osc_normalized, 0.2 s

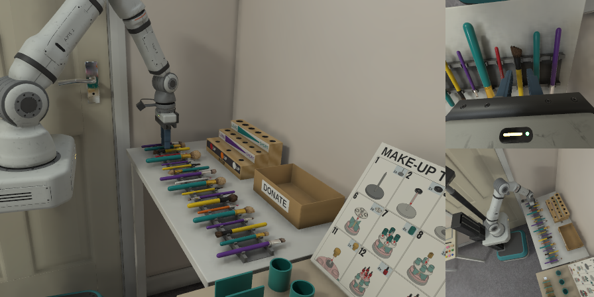R 471 243 49, 0 0 -100, -13 99 0, 26. Camera 259 -1057 522, 29 89 -35, 95 -30 4

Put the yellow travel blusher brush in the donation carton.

[0.006, -0.002, -0.101, 0.000, 0.000, 0.000, 0.53]
